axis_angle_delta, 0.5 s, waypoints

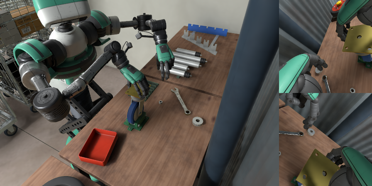R 447 -12 183, -1 0 -100, 100 0 -1, 73, tips 15 3 124, 21 91 125, 4 89 125, -13 93 121, -28 89 109. L 498 135 207, -1 1 -100, -70 71 1, 78, tips 15 0 124, 24 -92 126, 6 -94 125, -10 -40 66, -21 -39 59. Base. Camera 852 -610 772, -42 64 -64, 86 51 -6

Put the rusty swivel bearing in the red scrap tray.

right position: 0.7 -4.7 3.9; rotation: 0.22 -0.93 0.29 0.6; gripper: 5.4; thumb: 0.0 2.7 -0.2; index: 0.0 -1.4 0.0; middle: 0.0 -0.6 0.0; ring: 0.0 -0.4 0.0; little: 0.0 -0.1 0.0
left position: -0.4 -1.0 0.2; rotation: -0.01 -0.41 -0.91 0.2; gripper: 6.8; thumb: 0.0 -0.5 0.0; index: 0.0 0.3 0.0; middle: 0.0 0.5 0.0; ring: 0.0 -0.1 0.0; little: 0.0 0.0 0.0
base: 0.0 0.0 0.0
